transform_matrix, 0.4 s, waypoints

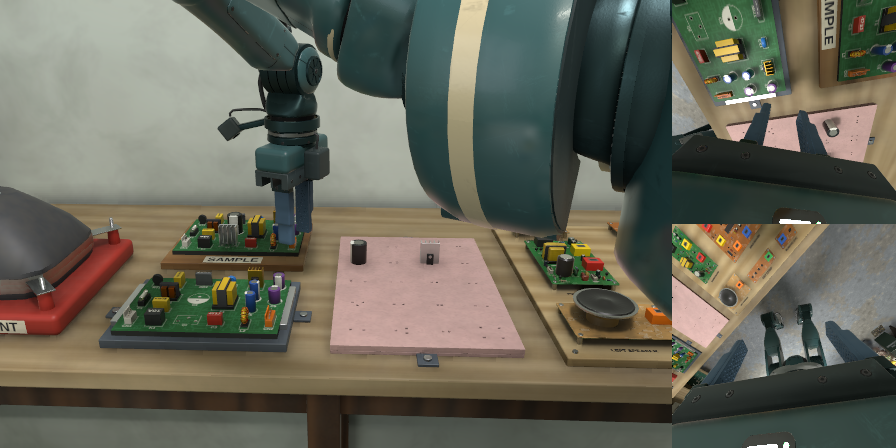R 351 -27 372, 0 0 -100, 0 -100 0, 110. L 281 562 87, 0 0 -100, 99 14 0, 37. Base. Camera -282 120 372, 78 52 -36, 55 -83 0
right matrix: 1.000 -0.001 0.001 0.351 -0.001 -1.000 0.001 -0.027 0.001 -0.001 -1.000 0.372; gripper: 0.110
left matrix: -0.143 0.990 0.001 0.281 0.990 0.143 0.002 0.562 0.002 0.002 -1.000 0.087; gripper: 0.037
base: 0.000 0.000 0.000

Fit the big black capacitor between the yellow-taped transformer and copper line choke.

right matrix: 1.000 -0.001 0.000 0.352 -0.001 -1.000 0.001 -0.027 0.000 -0.001 -1.000 0.372
left matrix: 0.505 0.863 0.000 0.351 0.863 -0.505 0.001 0.545 0.001 -0.001 -1.000 0.085
